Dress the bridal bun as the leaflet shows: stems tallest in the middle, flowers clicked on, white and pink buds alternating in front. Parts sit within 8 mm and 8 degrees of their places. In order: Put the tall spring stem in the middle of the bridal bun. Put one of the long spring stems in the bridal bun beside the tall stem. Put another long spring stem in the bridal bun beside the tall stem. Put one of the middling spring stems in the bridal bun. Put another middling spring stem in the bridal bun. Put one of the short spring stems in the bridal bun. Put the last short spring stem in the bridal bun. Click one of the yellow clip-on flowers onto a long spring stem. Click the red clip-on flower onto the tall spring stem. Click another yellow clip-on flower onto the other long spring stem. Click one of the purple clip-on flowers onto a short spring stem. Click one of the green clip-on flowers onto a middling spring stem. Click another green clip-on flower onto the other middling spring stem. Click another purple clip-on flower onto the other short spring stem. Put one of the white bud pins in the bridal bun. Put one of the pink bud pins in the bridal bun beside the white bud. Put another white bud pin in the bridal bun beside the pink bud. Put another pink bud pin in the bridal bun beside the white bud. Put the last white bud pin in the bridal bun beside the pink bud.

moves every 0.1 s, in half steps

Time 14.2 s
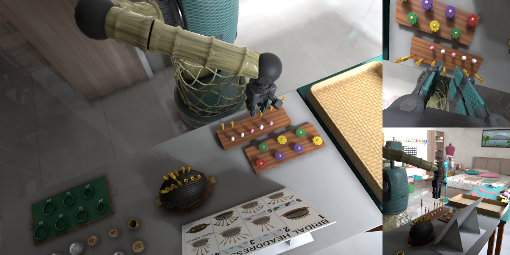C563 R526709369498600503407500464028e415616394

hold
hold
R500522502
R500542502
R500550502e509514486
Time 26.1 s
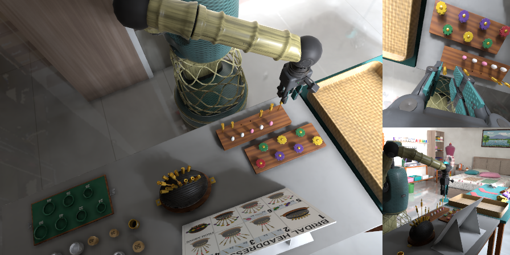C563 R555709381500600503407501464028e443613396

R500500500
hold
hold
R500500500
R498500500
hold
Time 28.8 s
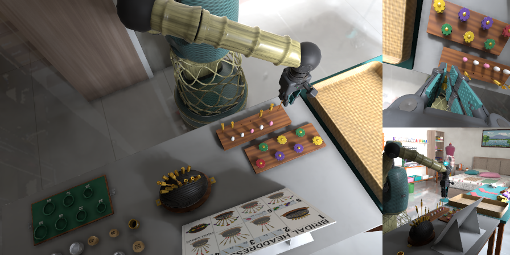C563 R555714380499600503407500464011e445614395

R493436451497500503500
R476440433499500506500
R455446426499500506500
R439454427497500505500e456498496
R427460432495500505500e448498496
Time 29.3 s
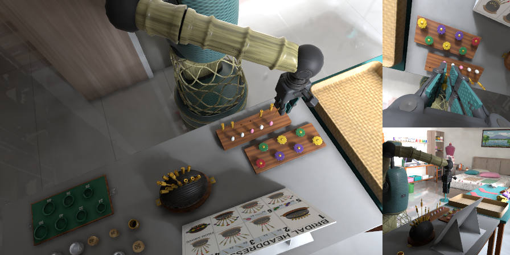C563 R545698361495600501407495464011e437613395

R420464437496500507500e447496500
R418468438496500507500e446498502
R417472440496500507500e446498502
R413476441496500507500e446500502
R415476442496500507500e448502505
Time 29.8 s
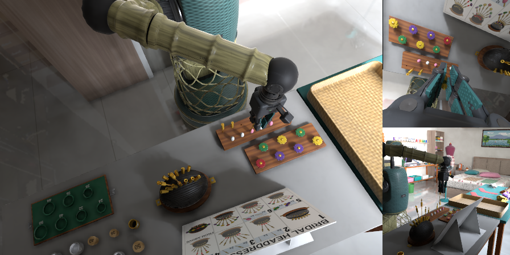C563 R522690344489599498407489465011e422613395

R415476442496500507500e450504505
R413478439496500507500e450504503
R415482440497500505500e454504502
R416484438496500507500e456506502
R416482438494500507500e461510501
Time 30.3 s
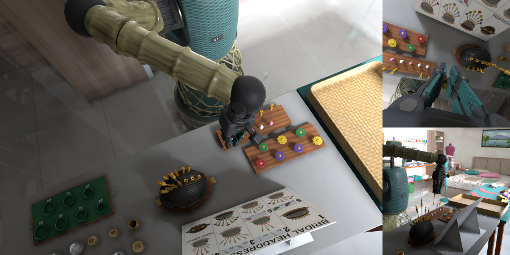C563 R498685327484599495408483465011e408615396

R416484436494500507500e463510500
R416488434496498507500e468512497
R419492432496498507500e472514496
R421500433497500505500e475516494
R426508438497500505500e477516493
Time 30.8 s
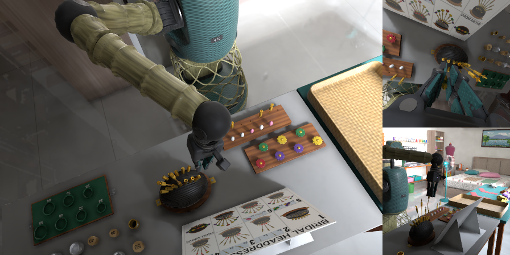C563 R475683309479598493409478465011e399619395

R446518457e481516492
R470526477497500503500e487514493
R490518492
hold
hold
hold
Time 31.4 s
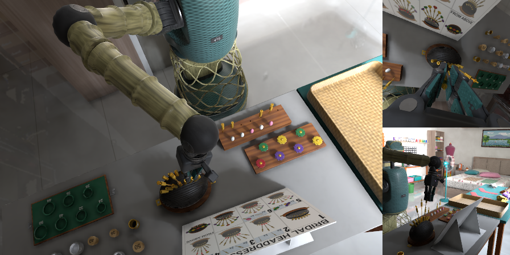C563 R469687305477597491410476465011e396622393

hold
R502500500
hold
R502500500
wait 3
R502504500
R502508500
R500508502
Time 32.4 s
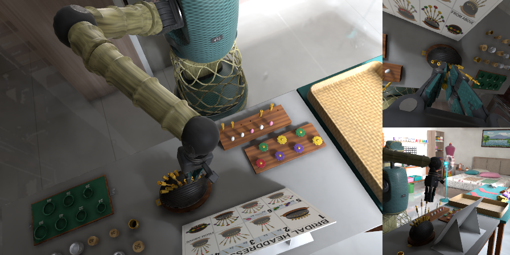C563 R470688304477597491410476465011e397622393

R498508502
R498508500
R500510500
R500508500
R498508500
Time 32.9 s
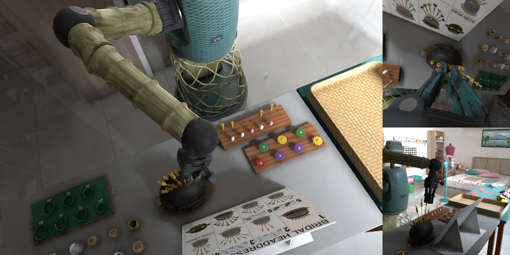C563 R469691304477597491410476465011e396622393

R498508500
R498508500
R500508502
R500508502
R498508500
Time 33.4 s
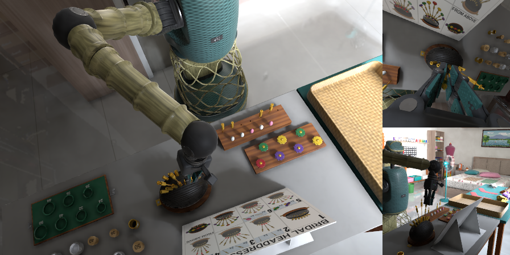C563 R468693304477597491410476465011e395623393

R498508500500500500500
R498510500
R498508500
R500504500
hold
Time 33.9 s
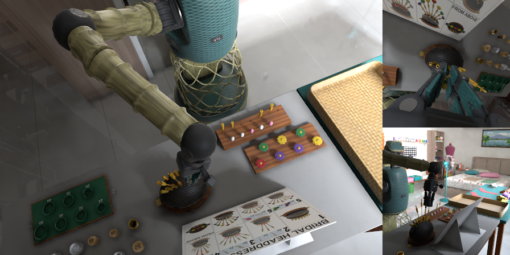C563 R468695304477597491410476465011e395624392

hold
R502498502500500500510
R500498500500500500509
R500500500
hold
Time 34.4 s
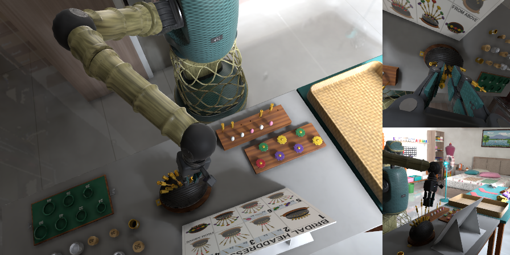C563 R468695304477597491410476465020e395624392

R502496502
R505476503e500496502
R511454505e505490505
R515446507e510484510
R519450515500500500508e511484513
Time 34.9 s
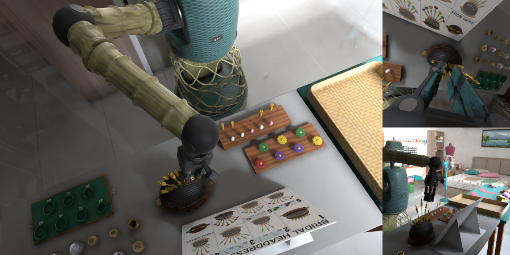C563 R470686305478597491410476465020e396622393

R525468534500500498500
R533488555503500495500
R541508573506500493500
R545522584506500491500e481494512
R546532588506500491500e477500509
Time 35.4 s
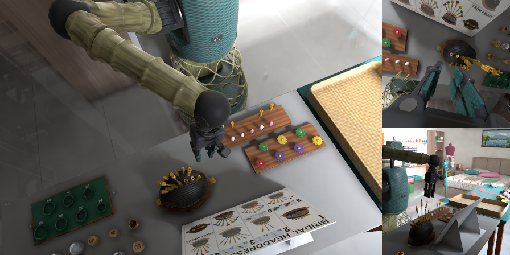C563 R480687323483598494408482464028e395618398

R542538587507500489500e480502506
R542542585507502489500e483502504
R543546583507502489500e487504501
R541552581508500490500e488508497
R538556578508500490500e491510494
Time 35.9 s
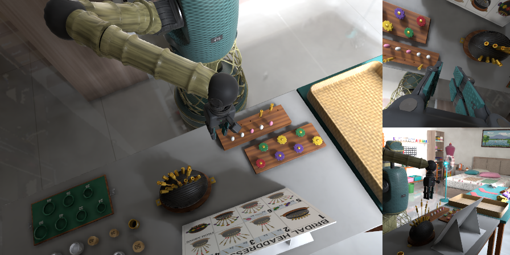C563 R492699345492600499407492464028e391618399

R535562573507500489500e492512492
R530566566506500491500e494516488
R519560543506500493500
R510550521
R503528507
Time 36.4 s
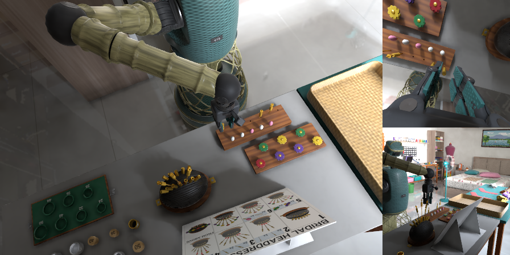C563 R497713357497600503407499464028e390621396

R502510502
hold
hold
R500520502
R499538506
R497546505e501516486
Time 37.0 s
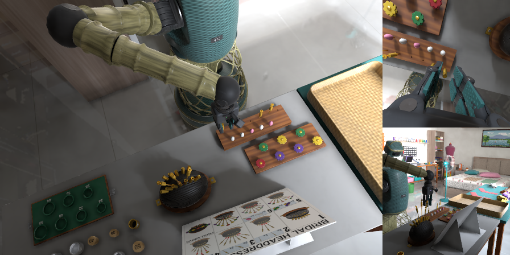C563 R497718358498600503407499464028e391622395

R497544503e502516484
R500540502e503514486
R500532500
R500518502
hold
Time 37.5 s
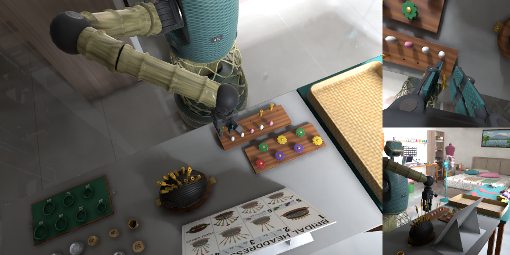C563 R496728359498600503407499464028e392625392

hold
R502500500500500500472
hold
hold
hold
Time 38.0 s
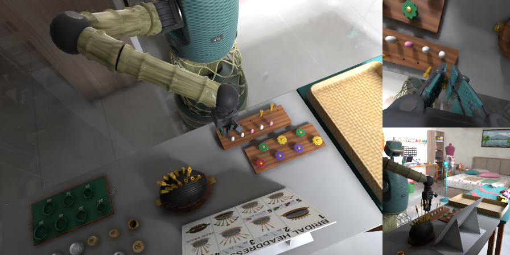C563 R497728359498600503407499464011e392625392

hold
hold
R500474500
R500448498
R494432490500500498500e480490518
R483434478501500496500e466500515
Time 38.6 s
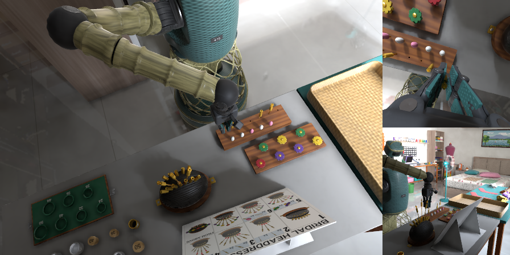C563 R496719358498600503407500464011e389623395

R458442458504500493500e446514512
R439446441505500489500e429528513
R427454434505500487500e424536511
R423462433503502486500e426540512
R420468437503502486500e429540513
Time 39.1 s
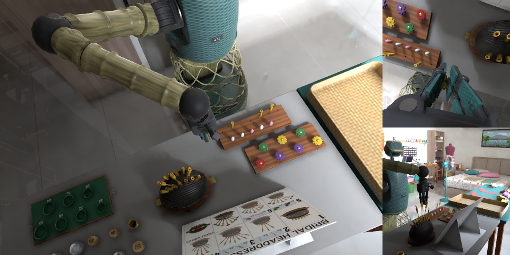C563 R480705342510599507407511465011e371631398

R415472440503500488500e433542514
R413474441503500486500e437544515
R412476443505500487500e444542514
R410476445505500487500e448542513
R408478444503500488500e454540512
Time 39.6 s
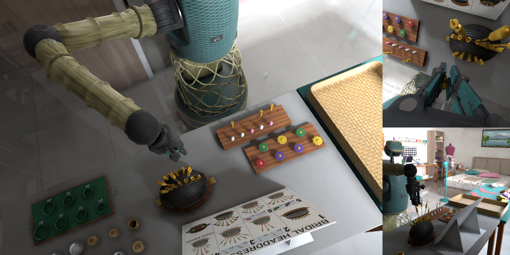C563 R455698326523597511410525466011e354643402

R409482447503500488500e461538510
R410482445503500486500e468534507
R413484439503500486500e479530501
R418486434505500489500e492528492
R439490427505502489500e513516478
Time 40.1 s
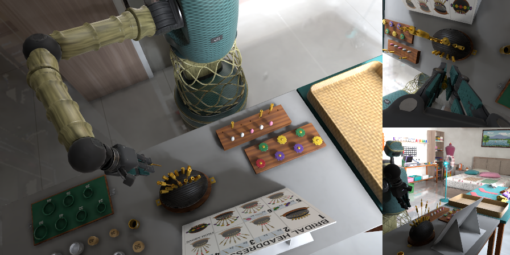C563 R431694310535592515414538467011e347652403

R467492421503500488500e534502467
R509498424502500490500e553498455
R544504434502500492500e560502450
R552514459499500494500e545502463
R541518483
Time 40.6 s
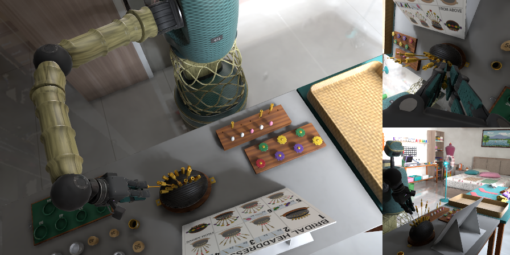C563 R431694292543588518417547468011e359653392

R519512496498502500500
hold
hold
R503498503
hold
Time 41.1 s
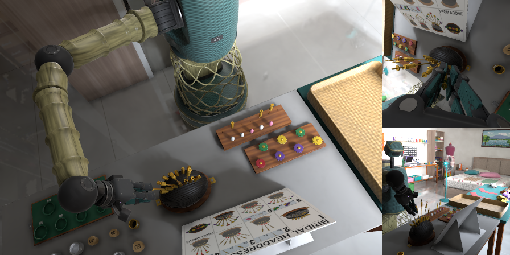C563 R434697291544588517417547469011e360653391

hold
R504500501
R505504503
R507506504
R505508503
R505508503
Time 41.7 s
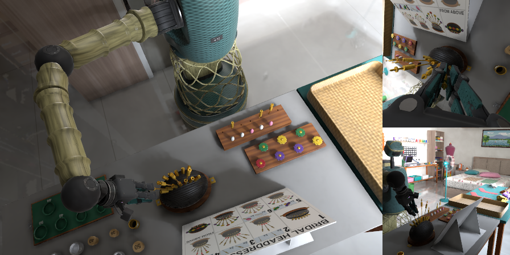C563 R435698292544588516417547468011e360653391

R505508503
R505508503
R505508503
R506508501
R506508501
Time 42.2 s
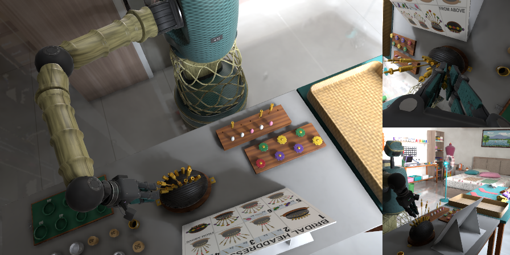C563 R436701292544588517418547469011e359654391

R506508501
R505508503
R505508503
R505508503
R505508503
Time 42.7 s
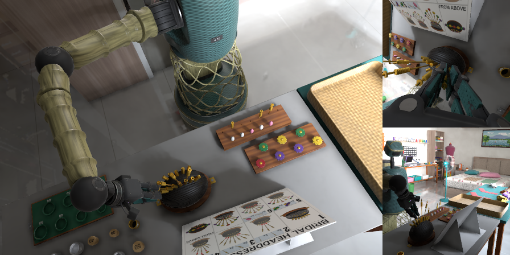C563 R438703293544588517418547469011e359655391

R506508501
R504506501
hold
hold
R502500500
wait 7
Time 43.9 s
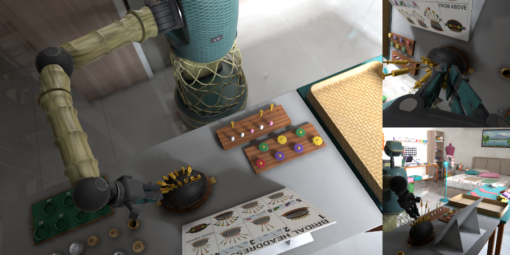C563 R438704293544588517418547469011e359655391

R502500500500500500510
R502500500500500500509
hold
hold
R498492502
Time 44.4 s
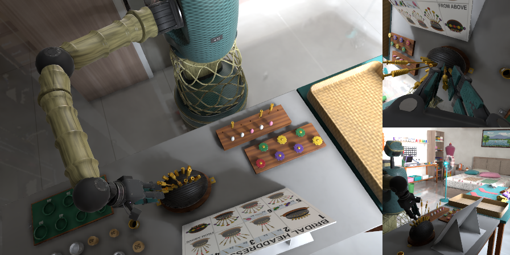C563 R438704293544588517418547469020e360655391

R488474497
R480458496
R476452499
R474456508498500502508
R471460537497500503500
